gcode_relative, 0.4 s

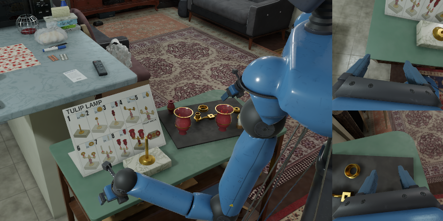R 506 -607 790, 56 -25 -79, -41 -91 0, 58. L 533 326 820, 51 -27 -82, -45 -89 2, 94. Base. Camera -124 999 1783, 46 -71 -54, -84 -55 0

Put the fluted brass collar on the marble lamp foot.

T1 G91 G1 X-29.5 Y10.7 Z-0.4
